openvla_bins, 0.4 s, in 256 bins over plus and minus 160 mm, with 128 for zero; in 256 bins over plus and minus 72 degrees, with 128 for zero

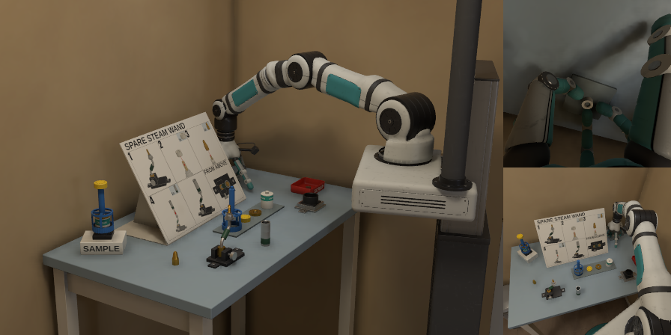R -86 49 2490, -1 95 31, -90 13 -42, 28, tips 0 -22 132, 113 -36 129, 13 18 132, -13 17 132, -111 -36 131. Base. Camera 814, 1 -95 -31

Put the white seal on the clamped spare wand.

128 128 128 128 128 128 27 128 133 128 128 128 128 125 124 128 131 124 127 128 128 128 128 128 128
